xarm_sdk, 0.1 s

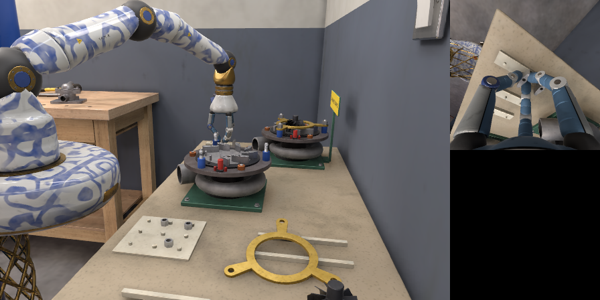R 373 535 27, -1 0 -100, 100 9 -1, 8, tips 0 -13 147, 9 7 145, -8 7 146. Base. Camera 580 -574 317, -17 94 -28, 98 18 1
arm.set_servo_cartesian([372.8, 535.2, 26.7, -179.4, 0.2, 94.9])
arm.set_gripper_position(46)
arm.move_thumb(0.0, -13.5, 147.3)
arm.move_index(8.9, 7.2, 145.2)
arm.move_middle(-8.0, 7.0, 145.5)
base.move(0.0, 0.0, 0.0)

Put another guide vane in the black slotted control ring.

arm.set_servo_cartesian([373.7, 527.3, 46.0, -179.4, 0.2, 94.4])
arm.set_gripper_position(0)
arm.move_thumb(0.0, -2.0, 142.2)
arm.move_index(4.9, 0.3, 141.2)
arm.move_middle(-2.3, -0.5, 141.4)
base.move(0.1, -0.1, 0.0)
